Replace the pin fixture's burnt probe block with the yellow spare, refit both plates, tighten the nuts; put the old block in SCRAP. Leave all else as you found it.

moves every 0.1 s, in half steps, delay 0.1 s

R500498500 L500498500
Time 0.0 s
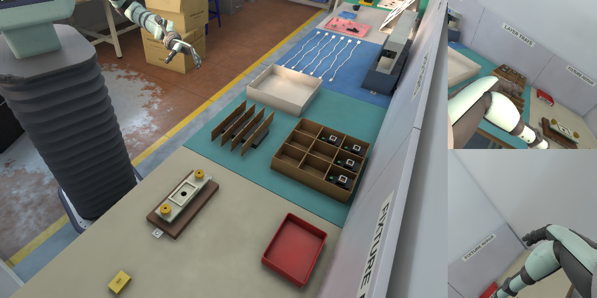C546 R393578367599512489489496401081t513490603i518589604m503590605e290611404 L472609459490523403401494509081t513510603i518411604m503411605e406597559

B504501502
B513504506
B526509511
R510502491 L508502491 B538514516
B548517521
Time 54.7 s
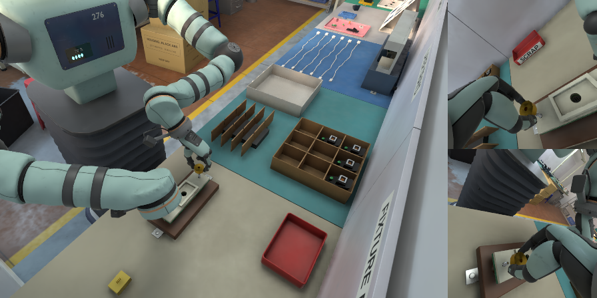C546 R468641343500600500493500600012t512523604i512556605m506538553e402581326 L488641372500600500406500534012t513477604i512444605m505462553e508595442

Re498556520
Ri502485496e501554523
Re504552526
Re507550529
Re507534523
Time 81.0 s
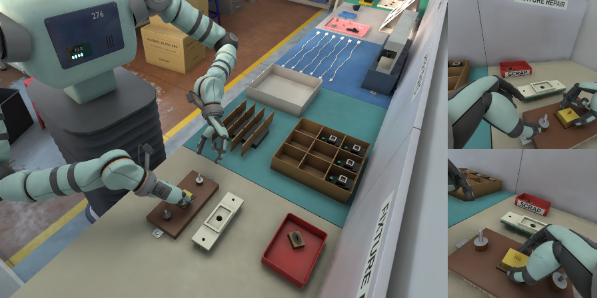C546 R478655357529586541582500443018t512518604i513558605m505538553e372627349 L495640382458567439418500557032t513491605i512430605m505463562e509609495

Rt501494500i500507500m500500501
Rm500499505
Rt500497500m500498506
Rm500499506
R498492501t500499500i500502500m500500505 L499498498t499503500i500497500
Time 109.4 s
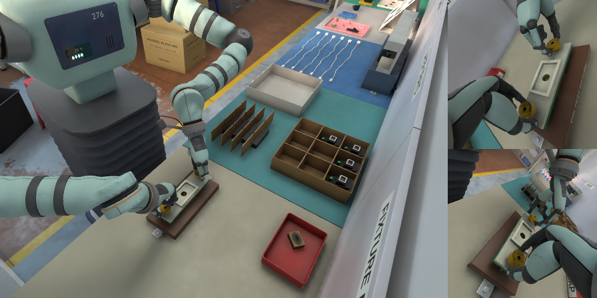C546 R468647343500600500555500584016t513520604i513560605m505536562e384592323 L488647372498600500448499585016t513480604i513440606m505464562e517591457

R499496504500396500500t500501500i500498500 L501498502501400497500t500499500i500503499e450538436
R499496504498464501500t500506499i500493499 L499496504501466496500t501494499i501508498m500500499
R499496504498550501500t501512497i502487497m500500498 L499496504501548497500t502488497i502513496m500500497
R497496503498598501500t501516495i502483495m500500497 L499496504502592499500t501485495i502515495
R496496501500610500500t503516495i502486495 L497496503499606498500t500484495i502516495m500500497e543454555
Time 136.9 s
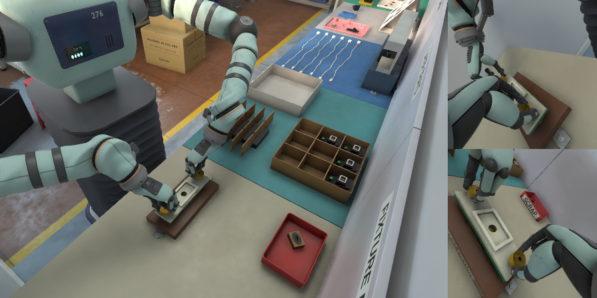C546 R468648344501600500595499470010t507524604i514557605m505536554e378589321 L487648373500600500573500569005t521471604i514446605m506463554e519582455

Lt494493497i501509497
Lt494491497i501510497
R500496500 L501498502i501511496
Rt512516495m500501499 Lt493489497i501513496
Li501513496
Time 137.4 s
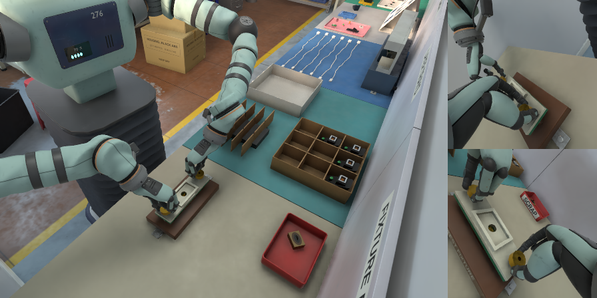C546 R468648344501600500595499470011t508524604i514557605m505537553e378589321 L487648373500600500573500569005t520471603i514446604m506462552e519582455

L502496499
L499498503
Ri501487497 L501498502t495488496i502513496
hold
hold
R502496508501530502500 L508496498
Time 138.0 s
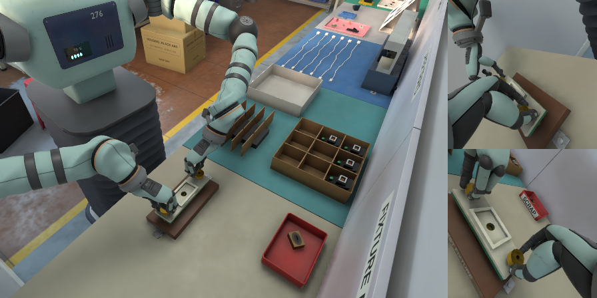C546 R468648343501600500595499469011t511524604i512556605m505538552e378588321 L486648373500600500572500569004t519471604i514448604m506462552e520582455

R502496508501554502500 L513494494t495493498i501507498m500501502
R502496508500540500500 Lt493505500i499496500m500502506
Lt492514501i498488501m499500507
R504496507500504500500 L510494497500498500500t491516501i498487501m499500508
Rt512516495 L506496498t490515500i499488500
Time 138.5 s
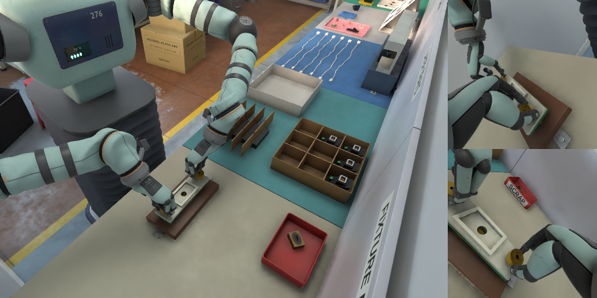C546 R467648343500600500584500446010t509525604i512556605m505538552e381592323 L487648373500600500573500569010t520476604i514444605m506464557e519582455

R503496510 Lt497507500i500495500m500500502
Lt500501500i500499500m500500501
Li500501500
L500496506
L501496508
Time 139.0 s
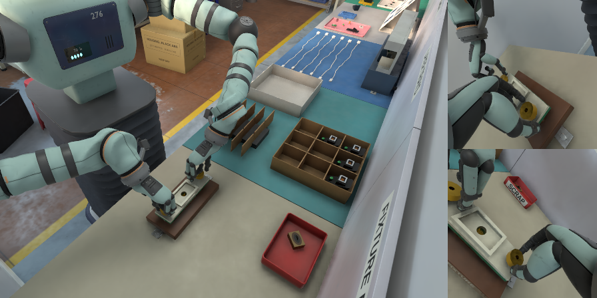C546 R467648343500600499584499446010t509524604i512555605m505538552e381592323 L488647372500600501572500569027t512488605i513434606m505463562e519581455

hold
hold
hold
R501496504500500500500
hold
hold
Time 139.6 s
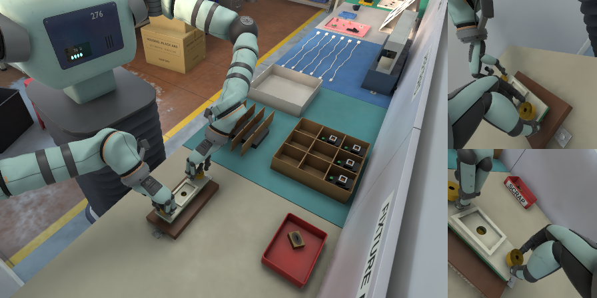C546 R467648342500600499584499446010t510524604i513555605m505538552e381592323 L488647373500600501572500569026t513487605i513434605m505463562e520581455

hold
R503496510t507510497i501494498 Lt500505500i500496500
R504496511502502499500t501502500i500499500 Lt500508500i500492500
Rt500499500i500501500 Li500493500
R503494510t501498500i500501500 L501494504
R502476508t502498500i500502500 L499476504
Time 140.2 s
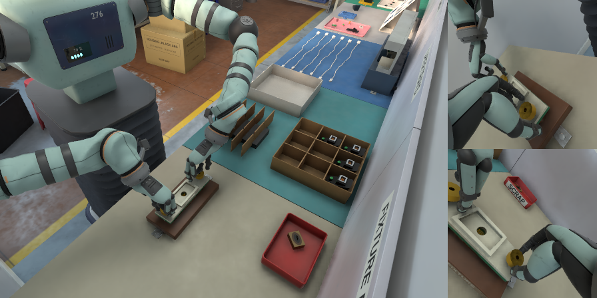C546 R468648343501600500584499446012t508523604i512557605m505538552e381593323 L488647373500600501572500569035t513493605i513428605m505463562e520581455

R501456504500498500500t502498500i500502500 L499456503
R500440500500494500500t502493500i500507500m500499503 L503440501500498500500
R499430496500488500500t502488500i500512500m500499505 L507430502500494500500
R502418493500480500500t502486500i500514500 L509418503500490500500
R503412491500476500500m500500505 L511414503500490500500
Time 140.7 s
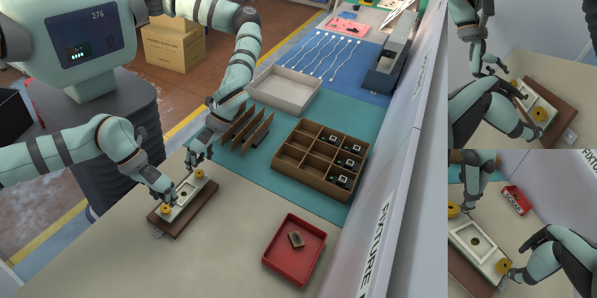C546 R468636343501600500586499450022t511516604i512564605m505537555e381586320 L489635373500600500571500571038t512495605i513427605m505463562e522574457

R502424493501480502500t501494500m500500505 L511426503500490500500
R503442495500484500500 L509446501500492500500
R501466497m500500503 L504470501
R500488500 L500488500
hold
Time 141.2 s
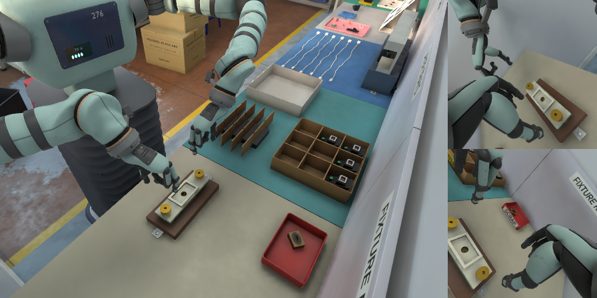C546 R469619341501600500593499464037t512505604i512574605m505537561e379575318 L492619373500600500565500576038t512495605i513427605m505463562e523564460

L499498503
hold
hold
L498498501
L497498499
hold
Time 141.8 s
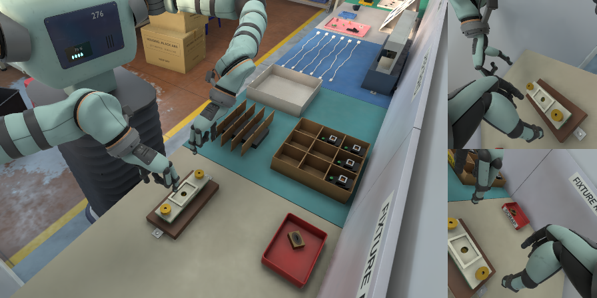C546 R469619341501600500593499464038t512505604i512574605m505537562e379575318 L492619373500600500565500576038t512495605i513427605m505463562e523564460

hold
hold
hold
hold
hold
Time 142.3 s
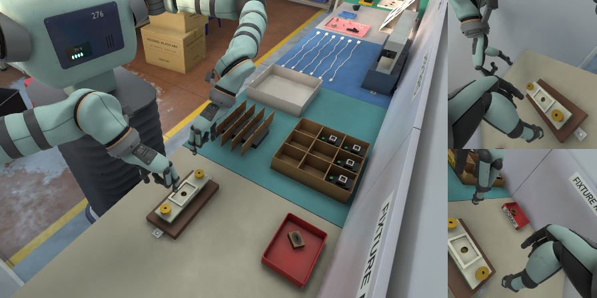C546 R469619341501600500593499464038t512505604i512574605m505537562e379575318 L492619373500600500565500576038t512495605i513427605m505463562e523564459

hold
hold
hold
hold
hold
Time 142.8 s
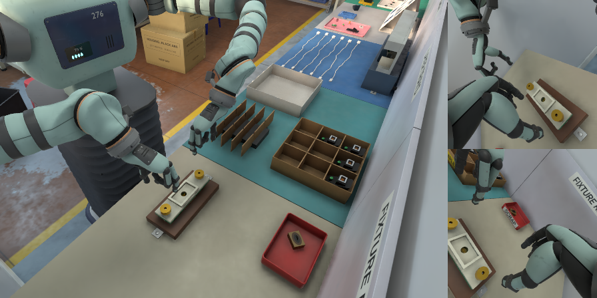C546 R469619341501600500593499464038t512505604i512574605m505537562e379575318 L492619373500600500565500576038t512495605i513427605m505463562e523564459

done
